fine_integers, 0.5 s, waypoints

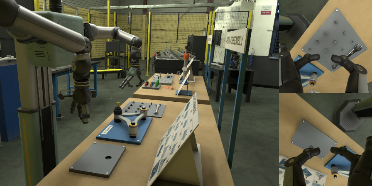R 378 -295 148, -2 1 -100, -71 70 2, 24, tips 0 -22 129, 23 102 129, 0 20 131, -23 103 129. L 372 413 149, -1 0 -100, 72 70 -1, 27, tips 0 23 129, 23 -101 131, 0 -21 130, -23 -102 129. Base. Camera 857 -1073 499, -28 93 -24, 96 29 3
37806,-29547,14813,12040,-28898,-217,2439,0,-2224,12883,2303,10242,12898,0,1985,13052,-2303,10288,12884,37152,41282,14889,-12188,-28825,21,2692,0,2331,12861,2303,-10064,13098,0,-2132,13047,-2303,-10222,12933,0,0,0

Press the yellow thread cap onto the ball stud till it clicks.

37967,-40129,14879,12065,-28939,-62,2418,0,-2206,12880,2303,10210,12922,0,1973,13060,-2303,10279,12892,37134,41225,14920,-12189,-28824,24,2662,0,2270,12864,2303,-10349,12902,0,-2145,13034,-2303,-10155,12991,-7,19,3
